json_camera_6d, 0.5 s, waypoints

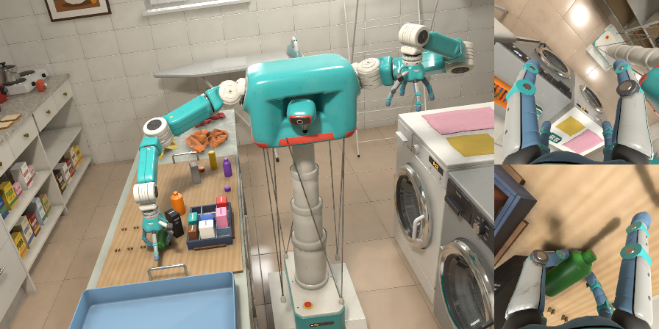R -311 281 1569, 12 87 48, -99 15 -1, 37, tips 0 -24 123, 92 0 112, 0 26 123, -96 0 109. L 542 -214 1467, 12 87 48, -99 13 1, 126, tips 0 73 123, 73 0 123, 0 -73 123, -73 0 123. Base. Camera 996, -12 -87 -47
{"right": {"position": [-0.311, 0.281, 1.569], "rotation": [0.081, 0.472, -0.878, -0.989, 0.148, -0.012], "gripper": 0.037, "thumb": [0.000, -0.024, 0.123], "index": [0.092, 0.000, 0.112], "middle": [0.000, 0.026, 0.123], "ring": [-0.096, 0.000, 0.109]}, "left": {"position": [0.542, -0.214, 1.467], "rotation": [0.052, 0.473, -0.880, -0.991, 0.130, 0.012], "gripper": 0.126, "thumb": [0.000, 0.073, 0.123], "index": [0.073, 0.000, 0.123], "middle": [0.000, -0.073, 0.123], "ring": [-0.073, 0.000, 0.123]}, "base": [0.000, 0.000, 0.000]}

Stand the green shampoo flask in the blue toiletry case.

{"right": {"position": [-0.321, 0.253, 1.572], "rotation": [0.082, 0.471, -0.878, -0.989, 0.149, -0.012], "gripper": 0.022, "thumb": [0.000, -0.022, 0.123], "index": [0.092, 0.000, 0.112], "middle": [0.000, 0.023, 0.123], "ring": [-0.092, 0.000, 0.111]}, "left": {"position": [0.542, -0.215, 1.467], "rotation": [0.051, 0.472, -0.880, -0.991, 0.130, 0.012], "gripper": 0.126, "thumb": [0.000, 0.073, 0.123], "index": [0.073, 0.000, 0.123], "middle": [0.000, -0.073, 0.123], "ring": [-0.073, 0.000, 0.123]}, "base": [0.000, 0.000, 0.000]}
